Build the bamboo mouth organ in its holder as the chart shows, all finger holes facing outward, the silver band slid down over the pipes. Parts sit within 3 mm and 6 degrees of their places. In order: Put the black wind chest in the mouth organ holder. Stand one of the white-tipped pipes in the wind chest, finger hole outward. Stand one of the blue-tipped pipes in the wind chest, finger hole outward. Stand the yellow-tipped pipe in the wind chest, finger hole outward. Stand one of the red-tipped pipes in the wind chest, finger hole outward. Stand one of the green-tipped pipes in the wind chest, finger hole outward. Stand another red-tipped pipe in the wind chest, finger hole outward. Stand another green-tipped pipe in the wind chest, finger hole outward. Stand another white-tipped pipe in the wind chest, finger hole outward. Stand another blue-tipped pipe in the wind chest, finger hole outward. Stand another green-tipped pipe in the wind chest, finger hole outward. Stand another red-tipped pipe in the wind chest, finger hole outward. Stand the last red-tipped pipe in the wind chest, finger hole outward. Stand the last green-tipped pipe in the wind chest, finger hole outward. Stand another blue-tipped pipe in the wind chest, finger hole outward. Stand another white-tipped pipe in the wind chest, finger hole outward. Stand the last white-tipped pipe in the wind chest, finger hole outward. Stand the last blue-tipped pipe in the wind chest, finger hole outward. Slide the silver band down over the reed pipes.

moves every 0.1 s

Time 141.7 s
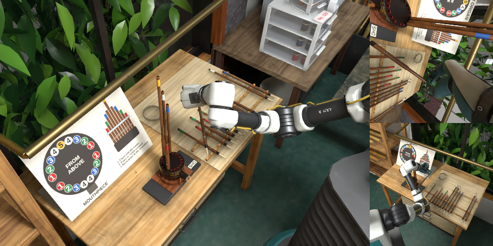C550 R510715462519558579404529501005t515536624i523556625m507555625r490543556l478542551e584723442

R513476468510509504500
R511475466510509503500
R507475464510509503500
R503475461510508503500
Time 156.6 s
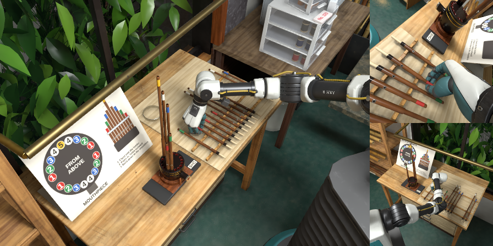C550 R514777480518596523441529425007t516535625i524557626m507557626r491540561l479539555e594709468

hold
Rt500498500m500503500r500500501l501500501
Rr500500502l500500502
hold
Rr500500502l500500502
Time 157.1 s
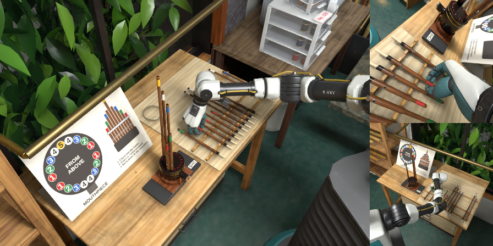C550 R514777480518596523441529425014t515532624i524561626m507561626r490540563l479539557e594709468

R501499499r500500502l500500502
hold
Rr500500502l500500502
hold
Rr500501501
hold
Rt500505500i500494500m500494500
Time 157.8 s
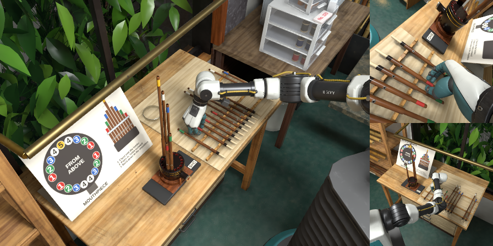C550 R514777480518596523441529425014t515532625i524561626m507561626r491540566l479539560e593709468

hold
Rt500505500i499493500m500494500
Rt500501499i499498499m500498499
Rt500507498i499496499m499497498l500500499
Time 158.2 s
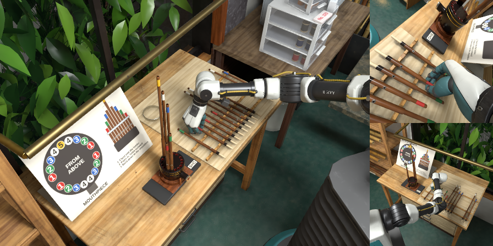C550 R514777480518596523441529425007t515535625i524556626m507556626r491540566l479539560e593709468

Rt501513496i499495498m499495497r499500497l501500497
Rt501516495i499493497m499494497
Rr500500497l501501497
Ri498492497m500493497r500500497l501500497
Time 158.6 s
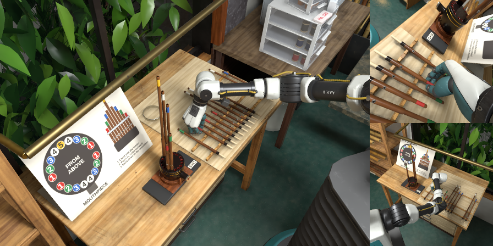C550 R514777480518596523441529425004t515536624i524555625m506556625r490540563l479539557e593709468

Rl501500498
Rr500500497l500500498
hold
Rr500501497l500500498
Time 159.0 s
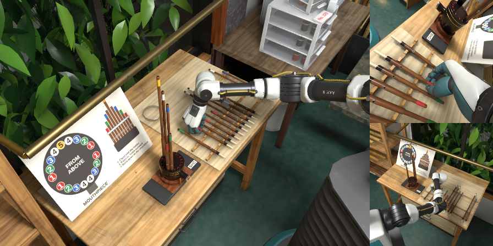C550 R514777480518596523441529425004t515536624i524555626m507556626r490540560l479540554e593709468

R501491499
R501479499r500501498l500501498
R501469500502500500500
R501466501504500499500
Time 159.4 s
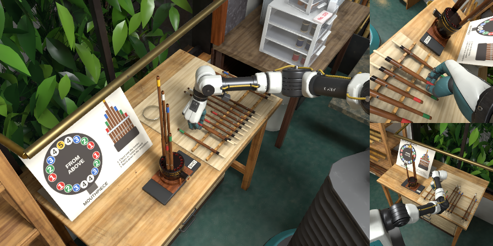C550 R514768480518595525441531426004t515536624i524555626m507556626r490541557l478540552e595705472

R499466501509501499500t502515495r499501499l500501499
R495468499516501500500
R494471495520502500500
R494474491522503501500r500501499
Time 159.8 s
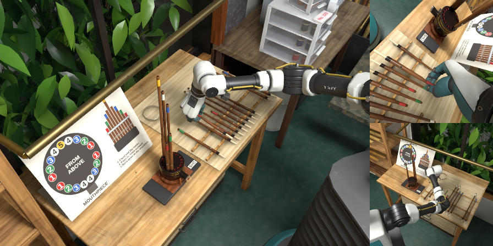C550 R512756480519587546439547436004t515536624i524555626m507556625r490542556l478541551e595704473

R496475489523505502500
R499476488522506504500
R502475487521506505500
R506475486521507506500
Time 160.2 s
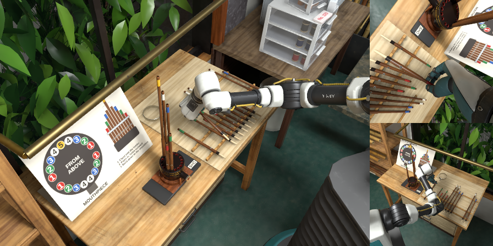C550 R511745476519570569431559459004t515536624i524555626m507556626r490543556l478541551e593713465

R509474486521507507500
R511473486520508508500
R514471485519508509500
R516470485519509510500
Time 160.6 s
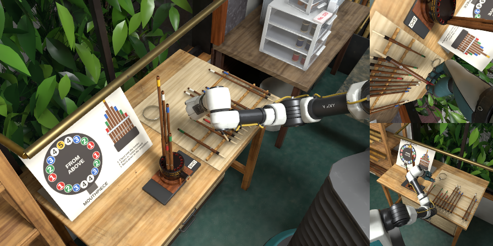C550 R516733471520551584420557484004t515536624i524555626m507556626r490543556l478541551e594723453

R518469485518509510500
R519466485517510511500
R520464485517510511500
R521461484517511512500
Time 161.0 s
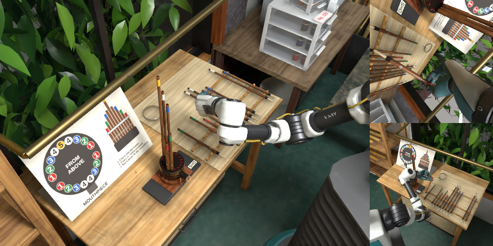C550 R525718465525534591410543509004t515536624i524555626m507556626r490543556l478541551e595730440

R521458483516512512500
R520454482516513513500
R518452481515513512500
R516452481513512511500
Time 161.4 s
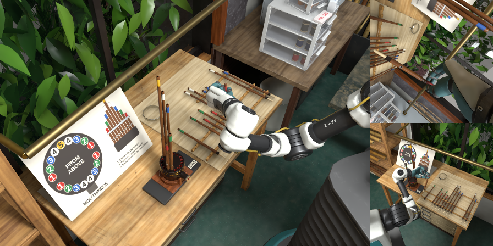C550 R533699458537521590408521533004t515536624i524555626m507556626r490543556l478541551e591733426

R513458483511511509500
R509470487508509506500
R504482492505506503500
R502492497503502501500
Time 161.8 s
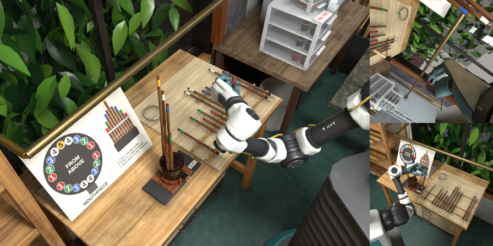C550 R536688453545516588411510544004t515536624i524555626m507556626r490543556l478541551e585731418

R501497499
hold
hold
B501501499
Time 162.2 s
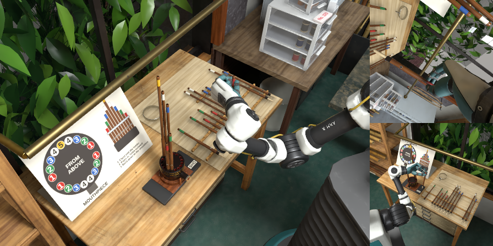C550 R536688453545515588411510544004t515536624i524555626m507556626r490543556l478541551e585731418

B504504496
B509508493
B514512489
B519516485
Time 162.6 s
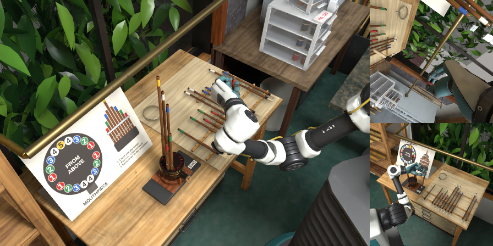C550 R536688451547515587412510546004t515536624i524555626m507556626r490543556l478541551e584731415

B523520481
B528524477
B532527474
B536531471
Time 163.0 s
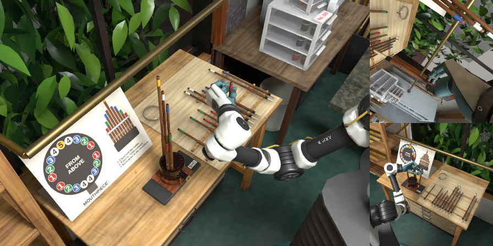C550 R533688445553515583416510553004t515536624i524555626m507556626r490543556l478541551e579731406

B540534468
B543536466
B547538463
B548540461
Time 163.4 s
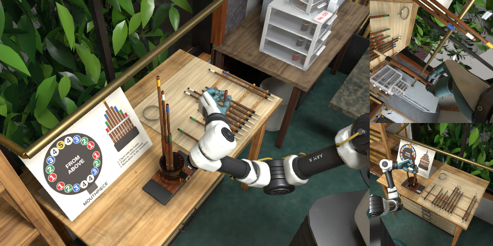C550 R528688436562515577422510561004t515536624i524555626m507556626r490543556l478541551e570731393

B551542459
B552543459
B554544458
B554544457
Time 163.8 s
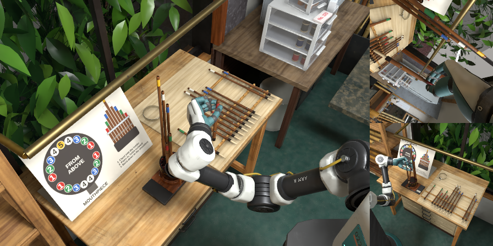C550 R521688426571515569430510571004t515536624i524555626m507556626r490543556l478541551e557731378

B554545456
B554545456
B554544458
B553543459
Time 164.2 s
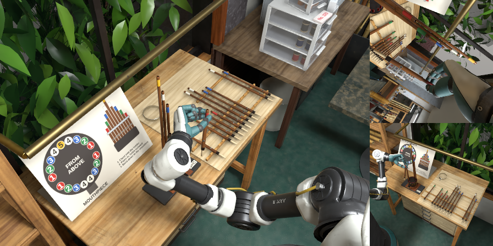C550 R512688417580515559440510579004t515536624i524555626m507556626r490543556l478541551e543731365

B551542460
B549541460
B547539462
B543536465
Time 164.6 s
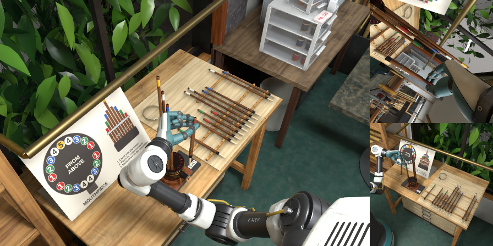C550 R504688410586515549449510586004t515536624i524555626m507556626r490543556l478541551e528731355

B540534468
B536530471
B533527474
B529524477
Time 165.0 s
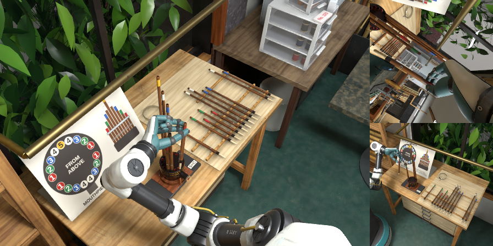C550 R497688405590515541457510590004t515536624i524555626m507556626r490543556l478541551e516731348

B523520481
B519517484
B515513488
B510509492
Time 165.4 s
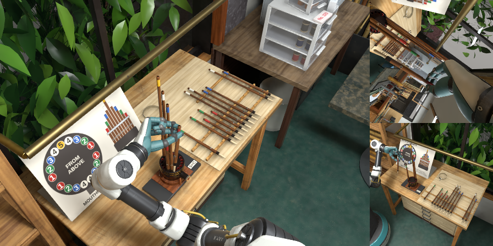C550 R493688403592515537461510592004t515536624i524555626m507556626r490543556l478541551e509731345

Ri499493498
hold
hold
hold
